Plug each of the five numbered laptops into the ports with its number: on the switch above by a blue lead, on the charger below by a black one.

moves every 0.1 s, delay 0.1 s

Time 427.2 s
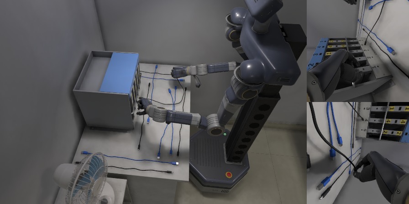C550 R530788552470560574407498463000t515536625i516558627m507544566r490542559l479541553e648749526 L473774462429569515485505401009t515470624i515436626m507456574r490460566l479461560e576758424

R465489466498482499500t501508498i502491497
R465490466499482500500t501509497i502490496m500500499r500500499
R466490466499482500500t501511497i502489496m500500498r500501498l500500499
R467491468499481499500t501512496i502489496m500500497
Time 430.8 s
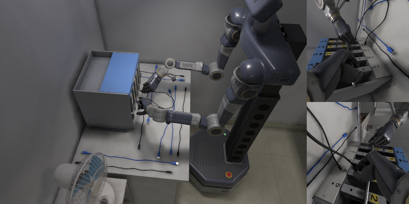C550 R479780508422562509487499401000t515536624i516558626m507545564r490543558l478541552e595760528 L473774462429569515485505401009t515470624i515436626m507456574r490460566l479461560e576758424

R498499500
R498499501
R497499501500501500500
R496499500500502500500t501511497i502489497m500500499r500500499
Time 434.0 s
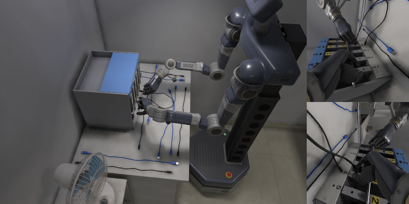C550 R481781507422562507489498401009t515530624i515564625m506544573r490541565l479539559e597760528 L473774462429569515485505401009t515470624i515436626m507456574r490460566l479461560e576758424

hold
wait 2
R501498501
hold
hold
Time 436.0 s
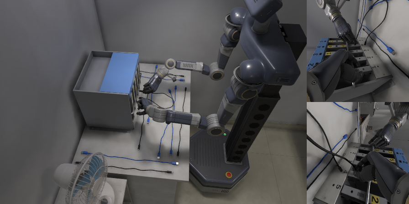C550 R480781507422562507489498401000t516539624i516556625m506544571r490540563l479540556e596760528 L473774462429569515485505401009t515470624i515436626m507456574r490460566l479461560e576758424

R495497502t500511496i502490496m500500497r500500497l501501498
R493497503t500513495i502487495m500500497r500500497l500500498
R491497503t500515494i502485494m500500497l500500498
R490497503t499517494i502484494m500500497r500501498l500500498
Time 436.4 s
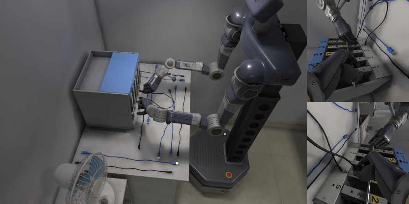C550 R480781507422562507489498401000t517539624i517556625m506544567r490540560l479541554e595759528 L474774462429569515485505401009t515470624i515436626m507456574r490460566l479461560e576758424

R489497504m500500497r500501498l500501498
R488496505t498510497i502489497m500501498r500501499l500501499
R489496506i502489497m500500501r499502500l500500501
Rt497511496i502488496
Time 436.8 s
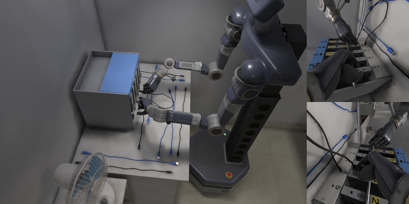C550 R479781507423563506490498401000t519540624i516556626m507544564r490541557l478541552e593759528 L474774462429569515485505401009t515470624i515436626m507456574r490460566l479461560e576758424

Rt497512496i502487495
Rt497514495i502486494
Rt497515495i502485494
Rt497516494i502484494m500500499
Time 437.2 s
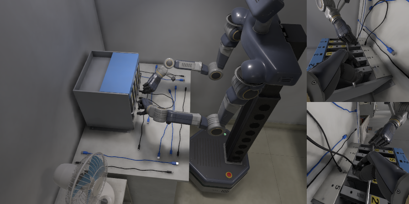C550 R479780507423563506490498401000t520540624i517556626m507544565r490542558l478541553e593759528 L474774462429569515485505401009t515470624i515436626m507456574r490460566l479461560e576758424

Rt497517493i502482493r500500499l500500499
hold
R492497505t497518493i501480492m500501499r500501499l500501499
R495497506
R495497507
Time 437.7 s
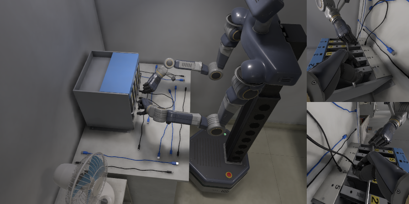C550 R480780507423563506490498401000t519541624i516556626m507545564r490543557l478541552e593759528 L474774462429569515485505401009t515470624i515436626m507456574r490460566l479461560e576758424

R492497507
R490497506t498515494i503483493m500500499r500500499l501500499
R489497507t498509497i502488496m500499500r500499500l501500500
R488497507t497507498i501491497m500499502r500499502l501499501
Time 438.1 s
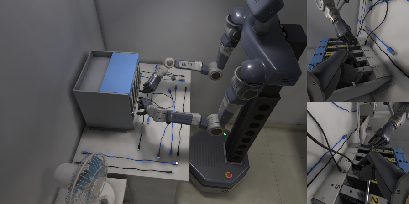C550 R479780507423563506490498400000t519541624i516556626m507545563r490543556l478542551e594759528 L474774462429569515485505401009t515470624i515436626m507456574r490460566l479461560e576758424

R489498507m500499504r500499503l501499503
hold
R491497505
R491497504m500500502r500499502l500499501
R491498503
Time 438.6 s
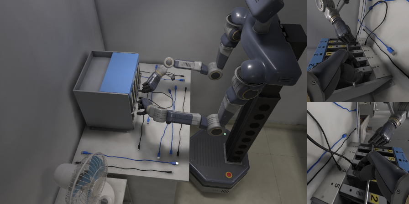C550 R479780508423563506490498401000t518539625i517556626m507544567r490542559l479541554e593759528 L474774462429569515485505401009t515470624i515436626m507456574r490460566l479461560e576758424

R491499504
R492500505
hold
R491499505
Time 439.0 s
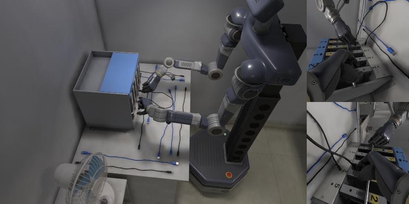C550 R479780508422563506490498401000t518539625i516556625m507544569r490541561l478540555e593759528 L474774462429569515485505401009t515470624i515436626m507456574r490460566l479461560e576758424

R491498505
hold
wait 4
R497499502 L502499494499493499500
R502500499l501500501 L505498487499485497500
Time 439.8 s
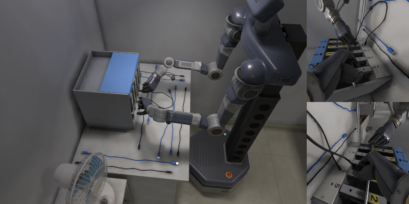C550 R479780508422563507490498401000t518539625i516556625m507544569r490541561l478540555e594759528 L474774462429569513486505401009t515470624i515436626m507456574r490460566l479461560e577758424

R502500499t498504498i501496499m500500501r500500501 L506498484500481497500
R502498499t498497499i500503500m500500502r500500502l500500503 L505497483500481497500
R505494499t498492499i499507500m500501503r500499503 L504497483500481497500
R509489499t498492500i498508500m500500505r500499503l500500503 L502498483500481497500
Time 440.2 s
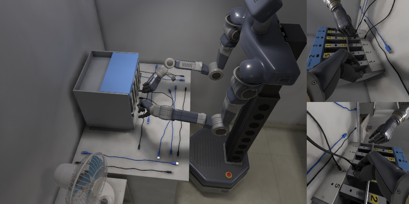C550 R479779508422562508489498401000t516537624i516557625m507544570r490541563l479540557e595760528 L475773454432573493515505401009t515470624i515436626m507456574r490460566l479461560e584760425

R518485498i499506500m500499503r500500502 L502498484500482497500
R523484498m499500502r500500502 L500498484500482498500
R513490503500499500500m499500500 L500499484500481498500
R500495508500498500500r500500501l500499501 L499501484501481498500
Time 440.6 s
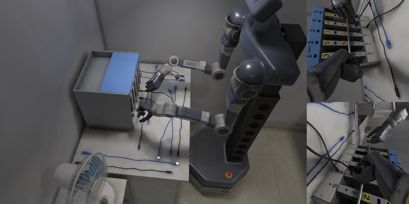C550 R486774507422562508489498401009t515530625i515563625m506544574r490540565l479540559e600760529 L476773446438575477539504408009t515470624i515436626m507456574r490460566l479461560e587760426

R494498510 L497502485501482498500
R495498510500499500500 L497502484501482498500
R498498510 L497502484501481498500
R499497510499499499500 L497503484501481498500
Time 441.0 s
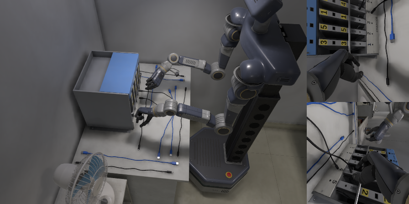C550 R485773511422562506491498400009t514529625i515564625m506544574r490540566l478539560e598760529 L475774439449577462563503423009t515470624i515436626m507456574r490460566l479461560e587760426

R500498510 L498504484501481498500
R500500510 L497505484501481499500
R500502510500500499500 L496505485502482499500
R500503510 L497506485502482499500
